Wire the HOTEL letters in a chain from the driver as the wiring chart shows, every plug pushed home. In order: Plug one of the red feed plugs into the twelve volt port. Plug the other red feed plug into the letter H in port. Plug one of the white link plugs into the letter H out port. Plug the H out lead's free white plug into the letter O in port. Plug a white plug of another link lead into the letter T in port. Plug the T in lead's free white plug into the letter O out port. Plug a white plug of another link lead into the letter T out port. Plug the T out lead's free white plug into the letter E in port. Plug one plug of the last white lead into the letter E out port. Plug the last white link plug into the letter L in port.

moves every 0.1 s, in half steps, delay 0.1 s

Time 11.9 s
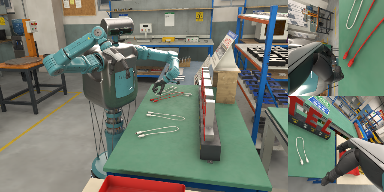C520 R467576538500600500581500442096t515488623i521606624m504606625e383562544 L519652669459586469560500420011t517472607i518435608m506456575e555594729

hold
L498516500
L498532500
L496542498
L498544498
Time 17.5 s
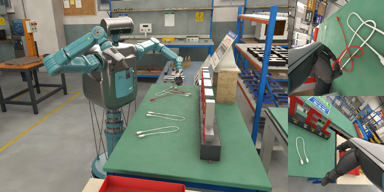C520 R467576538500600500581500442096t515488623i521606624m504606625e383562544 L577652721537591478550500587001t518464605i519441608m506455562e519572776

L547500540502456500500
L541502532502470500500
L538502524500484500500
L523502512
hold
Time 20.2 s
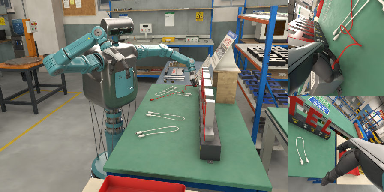C520 R467576538500600500581500442096t515488623i521606624m504606625e383562544 L609660733534593491524500597002t518465606i519441607m506455562e538584762

L510500499
L508500499
L506500499t502491496i502511493m500500501
Lt501489495i502513492
L504500500t501487494i502514491
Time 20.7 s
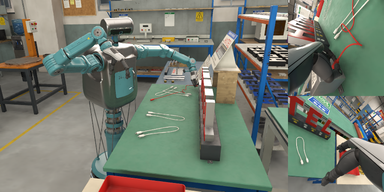C520 R467576538500600500581500442096t515488623i521606624m504606625e383562544 L611660732534594491524500597001t518465605i519441607m506455562e540585760

Lt502485493i502516490
Lt502483491i501517488
Lt502482490i502518487
hold
L504500500
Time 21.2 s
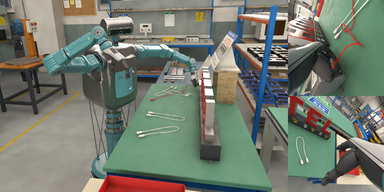C520 R467576538500600500581500442096t515488623i521606624m504606625e383562544 L611660732534594491524500597001t518464605i519442607m506455563e540585760

L506500501
L508500501
L510498499
L512498497
L514498497
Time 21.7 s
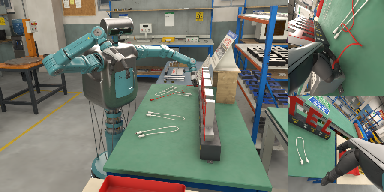C520 R466576538500600500581500442096t515488623i521606624m504606625e383562544 L611660732534594491524500597001t518464605i519442607m506455563e540585759

L516498497
L516498497
L518498498
L518498498
hold
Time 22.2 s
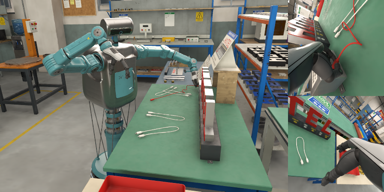C520 R466576538500600500581500442096t515488623i521606624m504606625e383562544 L613661732534594491524500597001t519464605i519442607m506455563e542586758

L514496497
Lt501483491
Lt501482490i503517489
hold
Lt500486492i502514492
L508498499t500495498i501505498
L502500500t500501500i499500500
Lt499502500i499499500
Lt499502501i499498500
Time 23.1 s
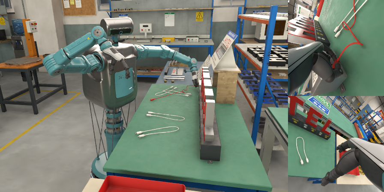C520 R466576538500600500581500442096t515488623i521606624m504606625e383562544 L613660732535593491524500597002t520465605i520441608m506455563e542586758

Lt500502500i500498500
Lt499505500i499495499m500501502
Lt499506501i499495500m500501505
Lt499504501i499497500m500502507
Lt499501501m500501507
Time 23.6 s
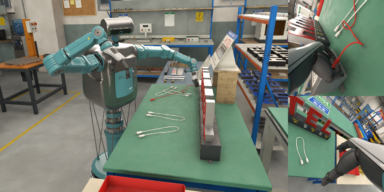C520 R467576538500600500581500442096t515488623i521606624m504606625e383562544 L613661732535593491524500597010t519470606i518436607m506456565e542586758

Lt499500500m500500506
hold
L498500502
Lm500500501
Lm500500501
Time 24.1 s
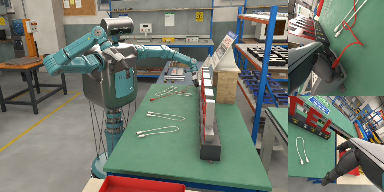C520 R467576538500600500581500442096t515488623i521606624m504606625e383562544 L613661732535593491524500597011t518472606i518435607m506456573e542586758

hold
hold
L482488496500506500500
L463476493500516500500
L441470481498532498500
L426472469498548496500
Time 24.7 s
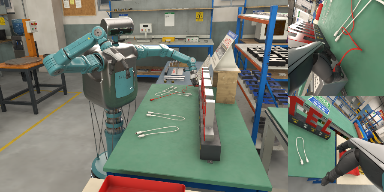C520 R467576538500600500581500442096t515488623i521606624m504606625e383562544 L608657731534593489531500595011t517472606i518435607m506457574e539584761

L419478463498556496500
L417484460498556498500
L417488458496556498500
L420490457496556500500
L420492457496556500500
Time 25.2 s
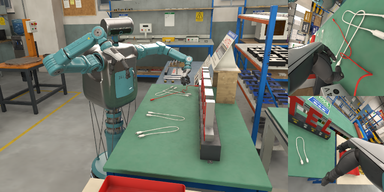C520 R467576538500600500581500442096t515488623i521606624m504606625e383562544 L586653720528592472572499569011t517472606i518435607m506457574e533579767

L420494455496556500500
L420496455496556500500
L420498455496556500500
L420500453496556500500
L422500453494556499500
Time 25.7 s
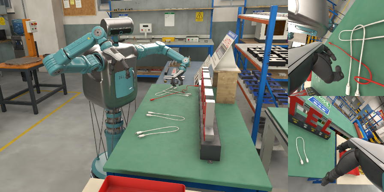C520 R467576538500600500581500442096t515488623i521606624m504606625e383562544 L565651708511590459597500526011t517472606i518435607m506457574e532579768

L422500453496556502500
L422500455496556502500
L422502453496556502500
L422502453496556502500
L422504453496556502500e538518457
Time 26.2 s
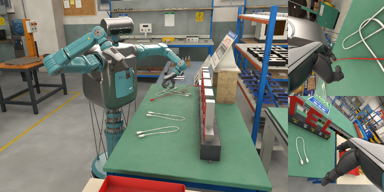C520 R467576538500600500581500442096t515488623i521606624m504606625e383562544 L543651695489589455597500475011t517472606i518435607m506457574e537582763

L422506451496556504500
L422506451496554504500
L422508453496554504500
L430508458498550502500
L437510460498544502500
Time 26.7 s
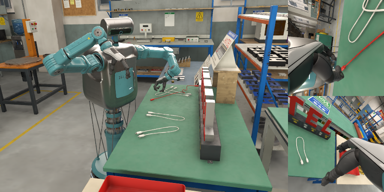C520 R467576538500600500581500442096t515488623i521606624m504606625e383562544 L522653683466587463573500431011t517472606i518435607m506457574e548588749

L449514467498528502500
L460516476500512502500e514518459
L477510486e508504479
hold
L500500500
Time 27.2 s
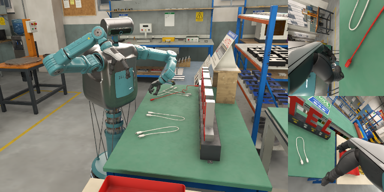C520 R467576538500600500581500442096t515488623i521606624m504606625e383562544 L511656677459586470560500420011t517472606i518435607m506457574e553594736

hold
hold
L500518500
L500536500498500500500
L500544500
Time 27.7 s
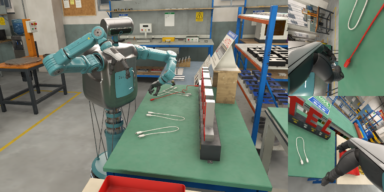C520 R467576538500600500581500442096t515488623i521606624m504606625e383562544 L511658677459586470560500420011t517472606i518435607m506457574e553594736

L500542500
L502536500500502500500
L500530500
L500524500500500500500
L500518500
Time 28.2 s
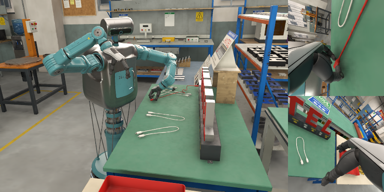C520 R467576538500600500581500442096t515488623i521606624m504606625e383562544 L511668677458586469559500419011t517472606i518435607m506457574e552599734

hold
Lt501496501i500504502
hold
hold
Lt501497500i501504501
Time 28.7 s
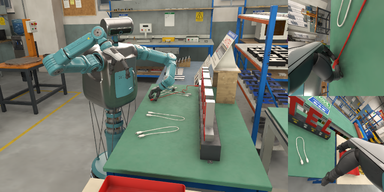C520 R466576538500600500581500442096t515488623i521606624m504606625e383562544 L511668677458586470559500420007t517469606i518436607m506457574e552600734

Li501504501
Li501504501
Lt500498501i500504501
Li500504501
Lt501496498i501505498m500500499
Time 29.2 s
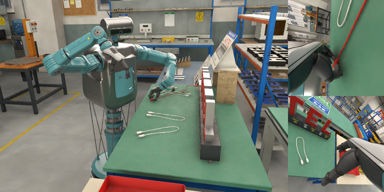C520 R466576538500600500581500442096t515488623i521606624m504606625e383562544 L511668677458586470559500420003t517466606i518440607m506457574e552600734

Lt502489493i502512494m500500497
Lt503483489i503517490
Lt503483490i503516491m500500497
Lt503482490i504517491m500500497
Lm500500497
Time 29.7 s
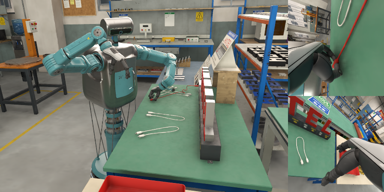C520 R466576538500600500581500442096t515488623i521606624m504606625e383562544 L511668677458586470559501420001t518465605i519440606m506456571e552600734

Lm500500497
hold
Lm500500497
L504506498498498500500
L514494499498492500500m500500497
L528480501500484500500
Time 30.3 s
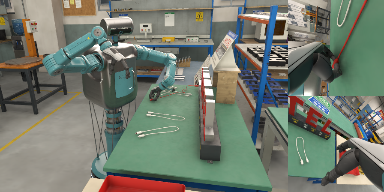C520 R466576538500600500581500442096t515488623i521606624m504606625e383562544 L512668677459586469560500420001t517464605i518440607m506456565e552600734

L544470502500468498500t502484491i503516491m500499498
L554468505502454498500t501488493i502512493m500499498
L560474505502446498500t501492496i502509496m500499498
L564480504502446498500t501494497i502508496
L566484504502444498500
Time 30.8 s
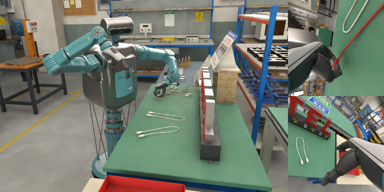C520 R467576538500600500581500442096t515488623i521606624m504606625e383562544 L525662677474587458584500446001t518464605i518441607m506455562e549593744

L564486504502444498500
L566490506502444498500
L566492506504446500500
L566492504504446500500
L566494502502444500500
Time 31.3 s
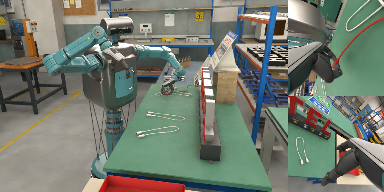C520 R467576538500600500581500442096t515488623i521606624m504606625e383562544 L543659678497588453600500494002t518465606i519441607m506455562e544588755

L566496504502444498500
L566498504504446500500
L566498504504446500500
L566500504502444500500
L566500502502444500500
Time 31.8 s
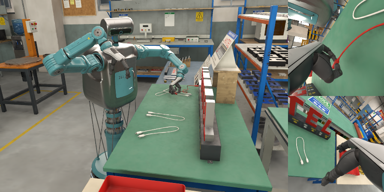C520 R467576538500600500581500442096t515488623i521606624m504606625e383562544 L562658679519590460590500543002t518465606i519441607m506455562e540585759

L566500502502444502500
L568502502502446502500
L566504502502446500500t501491495i501509494m500500501
L566506500502446500500t501492496i501509495
L564506500502446502500t501491496e509494493
